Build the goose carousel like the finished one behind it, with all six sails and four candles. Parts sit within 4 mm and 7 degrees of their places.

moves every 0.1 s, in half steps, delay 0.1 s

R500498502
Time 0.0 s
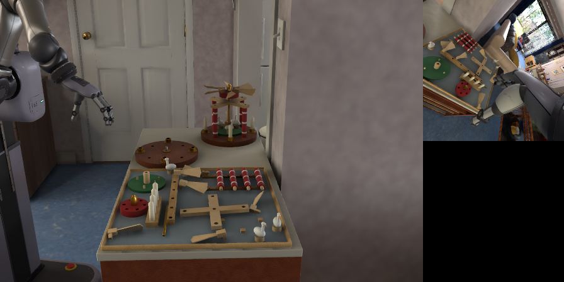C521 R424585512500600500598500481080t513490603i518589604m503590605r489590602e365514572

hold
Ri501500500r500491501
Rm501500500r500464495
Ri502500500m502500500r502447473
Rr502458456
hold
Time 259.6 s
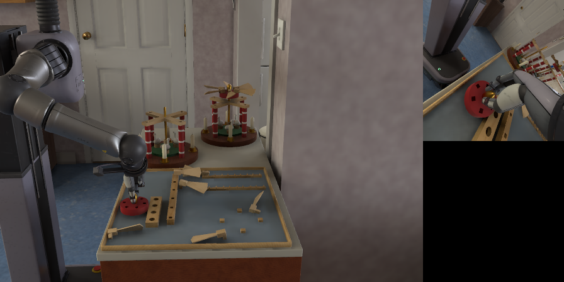C521 R447639511500600500487500599011t513526604i520549605m505550605r492535548e386563488

R514436609500512500500
R517438623500514500500
R518440627500514500500
R516440629502514500500
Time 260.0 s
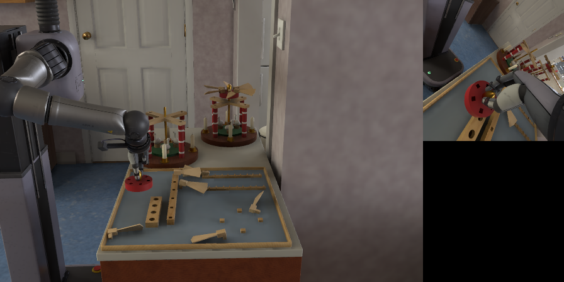C521 R449628526500600500494500600011t513526604i520549605m505550605r492536547e384564488

R516440629502514500500
R516440629502514502500
R516440629502516500500
R516440629502516500500e573462516
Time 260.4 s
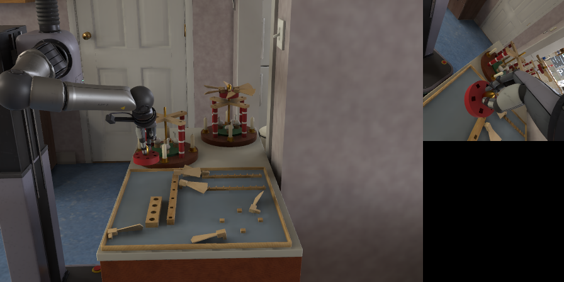C521 R451618548500600500502500600011t513526604i520549605m505550605r492536547e391559489

R516440629502516500500
R516440629502514502500
R516440629502514500500
R517440631502514500500
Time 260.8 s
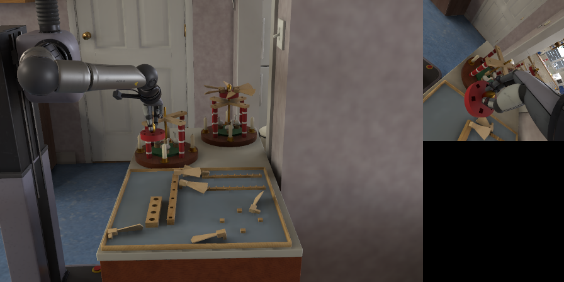C521 R454608569500600500511500599011t513526604i520549605m505550605r492536547e405552493

R516440629502514500500
R516440629502516500500
R516442627502516500500e575430587
R514450620502514500500
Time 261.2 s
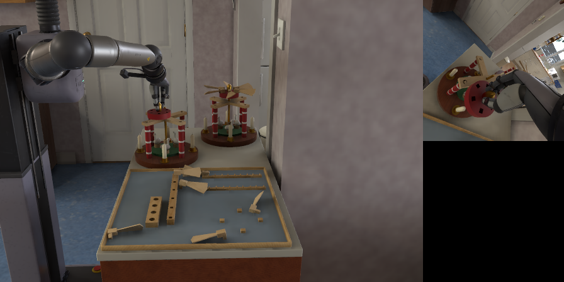C521 R457598591500600500519500598011t513526604i520549605m505550605r492536547e421539504

R511480592502510500500
R506510560502506500500
R502522528
hold
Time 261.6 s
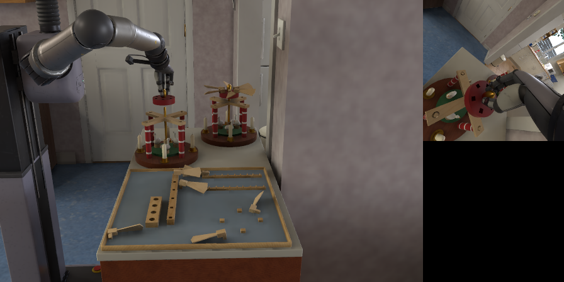C521 R459593608500600501526499597011t513526604i520549605m505550605r492536547e430530518

hold
hold
hold
R498500502
R498504500500502500500
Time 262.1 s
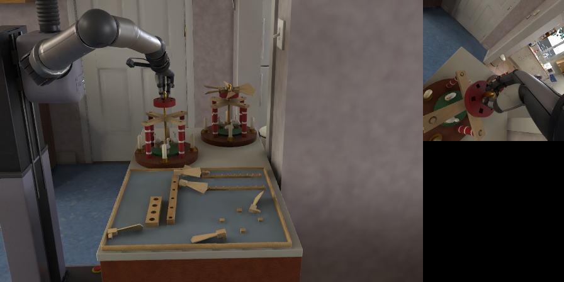C521 R459595610500600501526499597011t513526604i520549605m505550605r492536547e431530519

R498508500
R498508500
R500508500
R498508502
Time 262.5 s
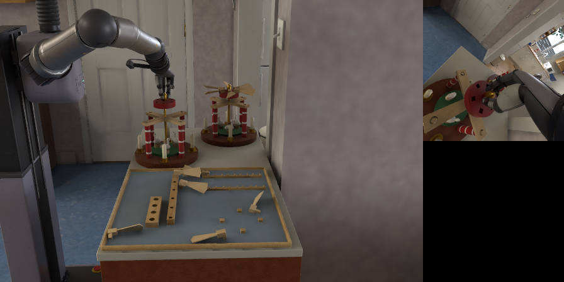C521 R459596609500600502527498596011t513526604i520549605m505550605r492536547e431530519

R498510502
R498510502
R498512502
R498512502
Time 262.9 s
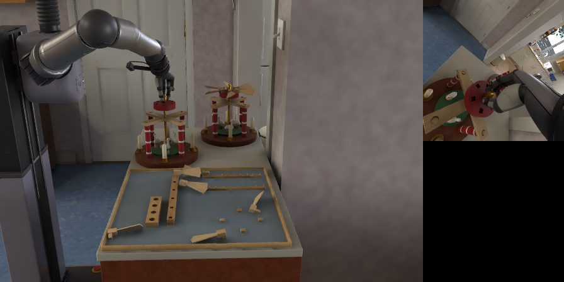C521 R459598609500600502527498596011t513526604i520549605m505550605r492536547e432531519

R498514502
R498514502
R498512500
hold
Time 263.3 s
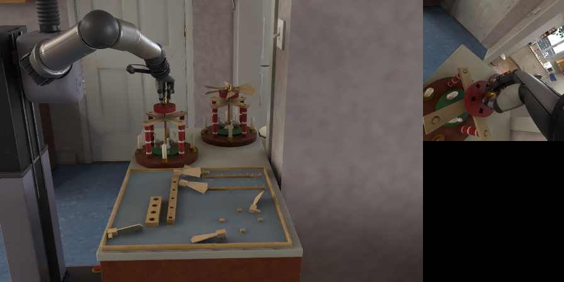C521 R459600609500600502527498596011t513526604i520549605m505550605r492536547e432531520

R498502502
hold
hold
R500502502
Rt500511497i499494498m500495498
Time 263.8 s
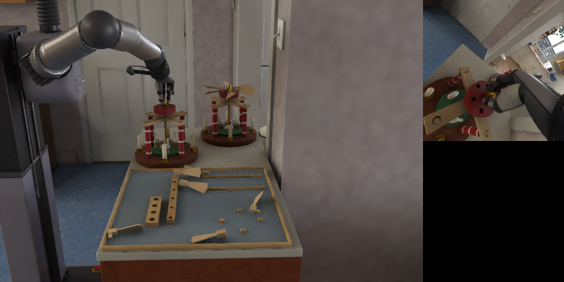C521 R459601609500600502527498596011t513526604i520549605m505550605r492536547e432531520

Rt500503500i500499500m500499500
Rt500499500i500501500m500501500
Rt500498500i500503500m500503500
Rt500497500i500504500m500504500
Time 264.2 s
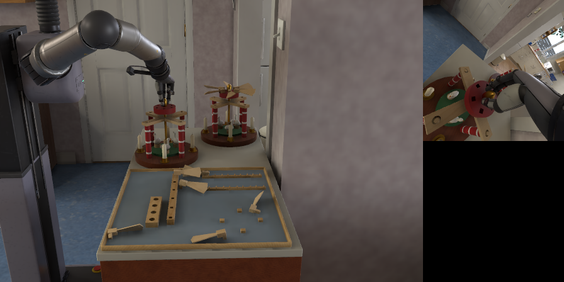C521 R459601609500600502527498596014t513524605i520550605m505551605r492536547e432531520

Rt500495500i500507500m500506500r500500501
Rt500494500i500509500m500508500r500499504
Rt500496500r500499504
Rr500499505
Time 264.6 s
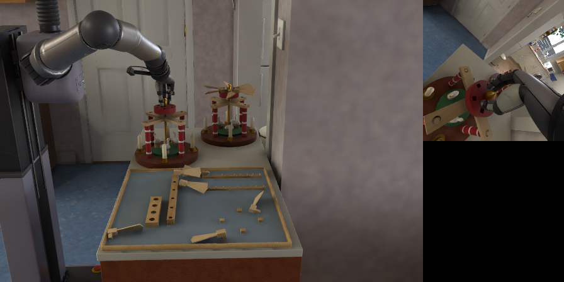C521 R459601609500600502527498596027t513519605i520558605m505559605r492535550e432531520

Rr500499504
R498494502r500499503
R498480502r500500502
R498462502t500502500i499499500
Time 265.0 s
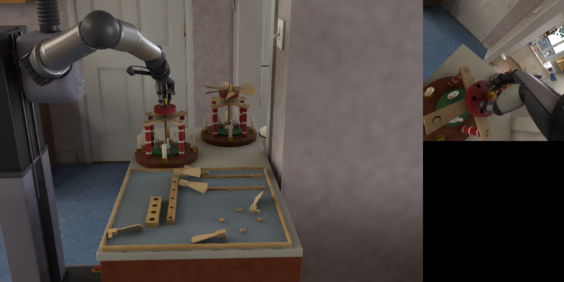C521 R459601609500600502527498596030t513518605i520561605m505561605r492534554e432531520

R498448502t500507499i499497499m500497499e487492488
R498442502t500501500i500499500m500499500e487492488
R498442502t500507499i500496500m500497500r500500499
R498450502t500499500i500501500m500501500r500500501
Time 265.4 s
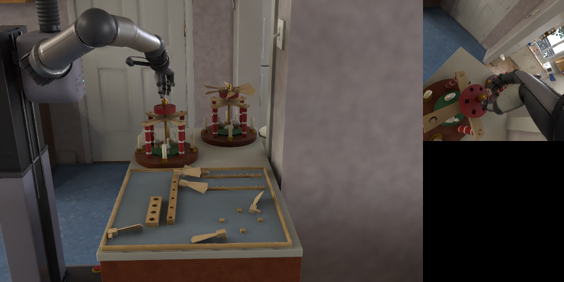C521 R459593609500600502527498596025t513521604i520559605m505559605r492534555e431530519

R500468502t501506499i500497499m500497499r500500499
Rt500498500i500500501m500499500r500500501
Rt500498501i500500501
hold
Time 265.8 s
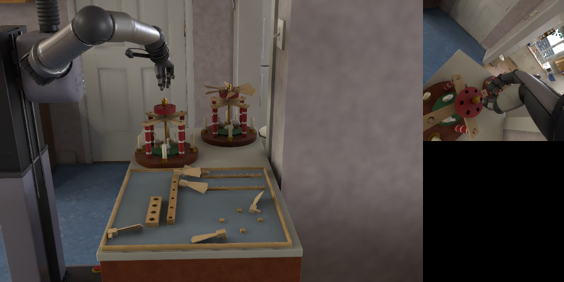C521 R459588609500600502527498596021t513524604i520557605m505557605r492534555e429528518

hold
hold
hold
R498500502
R498502502
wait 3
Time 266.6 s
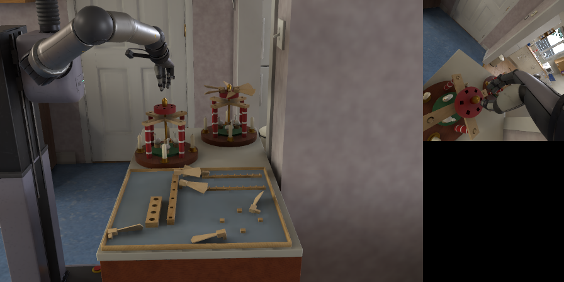C521 R459588609500600502527498596024t513521605i520558606m505558605r492534556e429529518

hold
B500495500
B500483500
B500468499
B500454499
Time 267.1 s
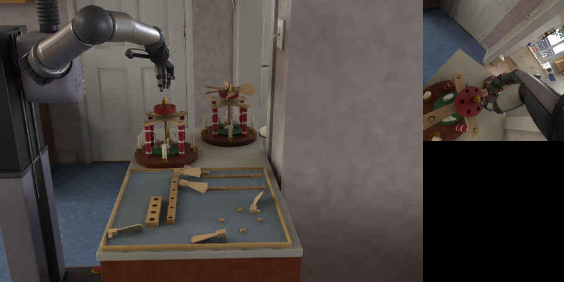C521 R459588608500600501527499596024t513521605i520558606m505558605r492534556e429529516

B500444499
B500438499
B500437498
B500441498
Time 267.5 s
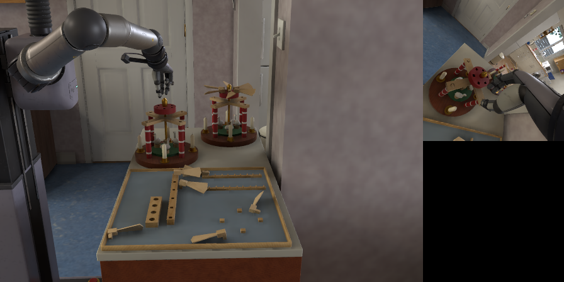C521 R460588585500600502527498596024t513521605i520558606m505558605r492534556e430528494

B500450499
B500462499
B500476500
hold
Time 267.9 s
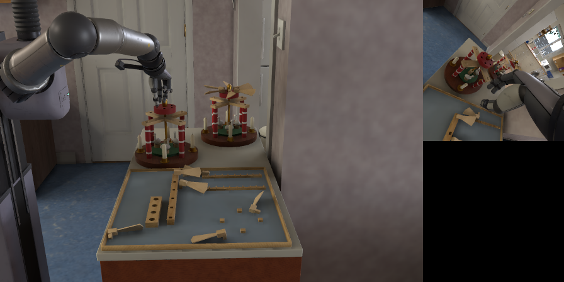C521 R461588562500600502528498596024t513521605i520558606m505558605r492534556e430528472

hold
hold
hold
hold
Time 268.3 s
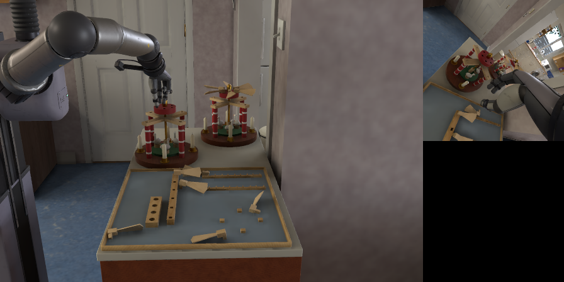C521 R461588562500600501527499596024t513521605i520558606m505558605r492534556e431528470

hold
hold
hold
hold
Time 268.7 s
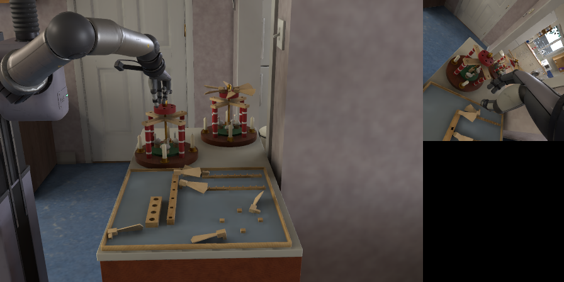C521 R461588561500600502527498596024t513521605i520558606m505558605r492534556e430529470

hold
hold
R498506502e500506500
R498520502e500522500
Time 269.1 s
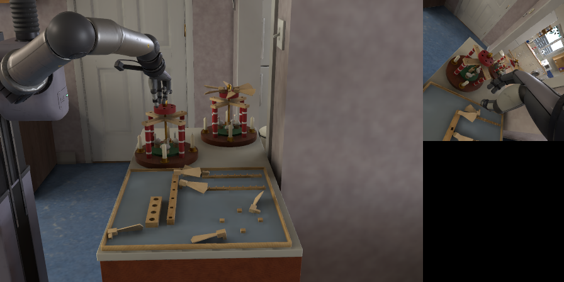C521 R461588561500600502527498596024t513521605i520558606m505558605r492534556e430529470

R498538502e500538500
R498552502e500550500
R500552502e500554500
R498544502e500548500
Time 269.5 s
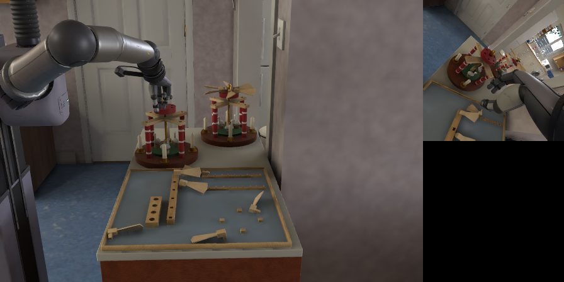C521 R461593561500600502527498596024t513521605i520558606m505558605r492534556e430534470

R498526502
R498510502
hold
hold
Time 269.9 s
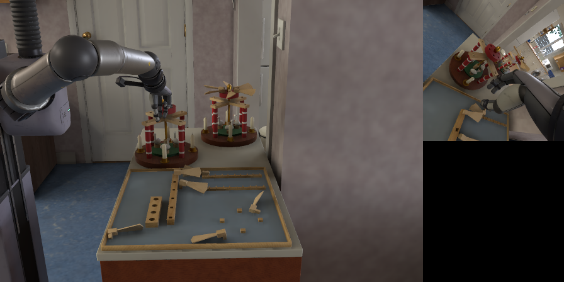C521 R461599561500600502527498596024t513521605i520558606m505558605r492534556e430540470

R506506480501498496500
R515514454502496491500
R526526419503492487500
R536534395503490483500
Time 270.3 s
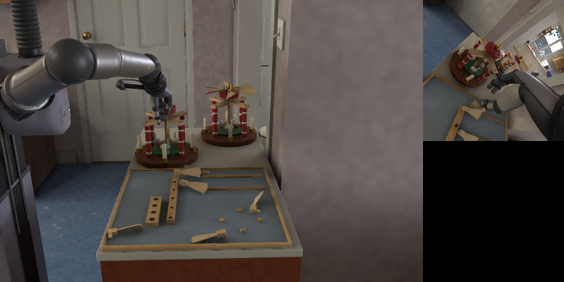C521 R462601557503600503526497596024t513521605i520558606m505558605r492534556e429541467

R541540381504490479500
R542542377504488479500
R542544375506488478500
R544546375506488478500
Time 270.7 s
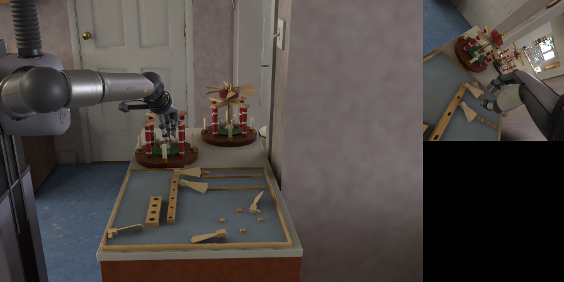C521 R470607537514599506519491598024t513521605i520558606m505558605r492534556e419552454

R545546372505488476500
R545546372505488476500
R546546374505488476500
R546546374505488476500
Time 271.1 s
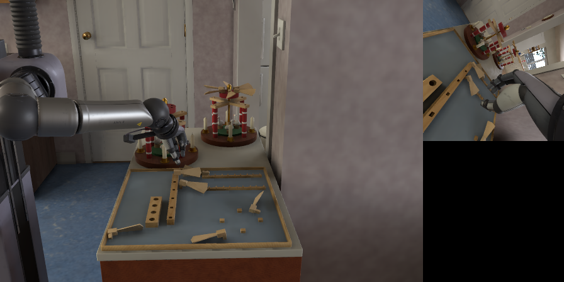C521 R478615515526596512511485598024t513521605i520558606m505558605r492534556e408563446

R546544374507488476500
R546544374508488478500
R546546374508488478500
R546546374508488478500
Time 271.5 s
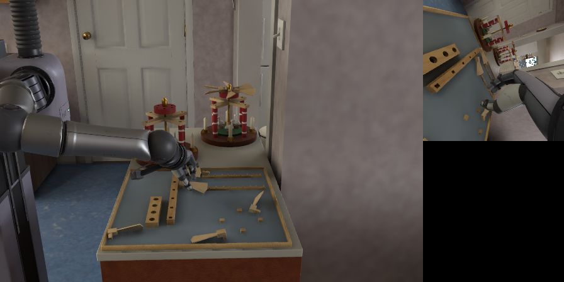C521 R487623493537591519502479598024t513521605i520558606m505558605r492534556e404568444

R547548380508488478500e540528518
R547550390508488480500e554538526
R544552426505492485500e563536530
R538550464502496489500e557534529
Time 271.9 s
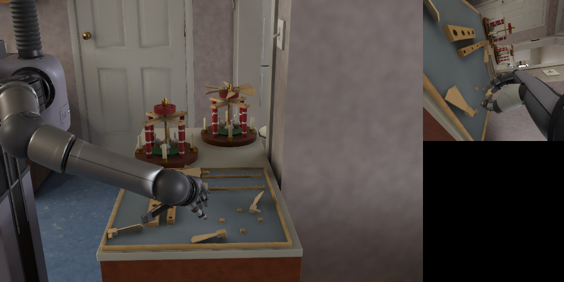C521 R495631473546585527492473596024t513521605i520558606m505558605r492534556e410572446

R525534493e537518521
R511518502500500498500
hold
hold
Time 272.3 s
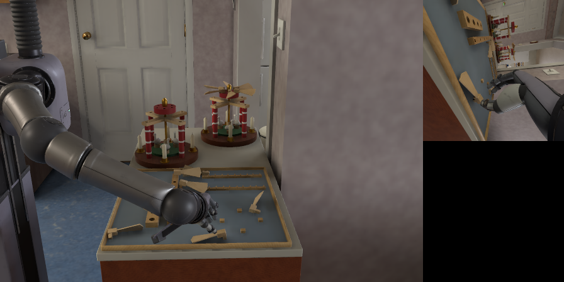C521 R500637471548583529490473596024t513521605i520558606m505558605r492534556e418576451

hold
hold
hold
R500496500
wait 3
R507512507
